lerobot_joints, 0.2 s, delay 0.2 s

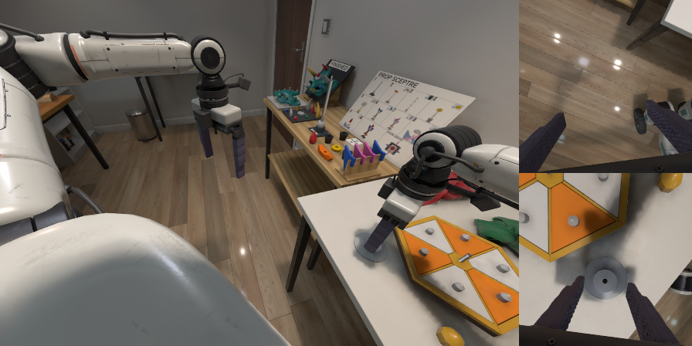R joints 94 4 -97 67 -84 85 -21, 516 12 52, 0 0 -100, -99 10 0, 67. L joints -16 109 22 109 109 -88 26, 377 420 152, 0 0 -100, 0 -100 0, 128. Torso joints 269. Base. Camera 133 57 468, 56 52 -64, 68 -74 0
{"right_j1.pos": 94.2, "right_j2.pos": 4.2, "right_j3.pos": -97.3, "right_j4.pos": 67.3, "right_j5.pos": -83.6, "right_j6.pos": 85.1, "right_j7.pos": -21.5, "right_grip.pos": 52, "left_j1.pos": -16.0, "left_j2.pos": 109.2, "left_j3.pos": 21.7, "left_j4.pos": 109.5, "left_j5.pos": 108.9, "left_j6.pos": -88.3, "left_j7.pos": 25.5, "left_grip.pos": 100, "t1.pos": 269.3, "forward.pos": 0.0, "left.pos": 0.0, "turn_left.pos": 0.0}

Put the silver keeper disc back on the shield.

{"right_j1.pos": 92.6, "right_j2.pos": 4.3, "right_j3.pos": -98.1, "right_j4.pos": 67.1, "right_j5.pos": -84.6, "right_j6.pos": 83.6, "right_j7.pos": -21.5, "right_grip.pos": 52, "left_j1.pos": -16.0, "left_j2.pos": 109.2, "left_j3.pos": 21.7, "left_j4.pos": 109.5, "left_j5.pos": 108.9, "left_j6.pos": -88.3, "left_j7.pos": 25.5, "left_grip.pos": 100, "t1.pos": 269.3, "forward.pos": -0.1, "left.pos": 0.0, "turn_left.pos": 0.0}
